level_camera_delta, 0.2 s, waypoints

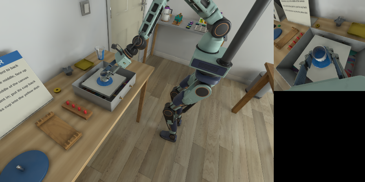R -145 533 660, -68 70 -18, -26 0 96, 53. Base. Camera 641, 7 70 71, 100 -9 0

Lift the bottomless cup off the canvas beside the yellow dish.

R500478500500500500498 B500500500
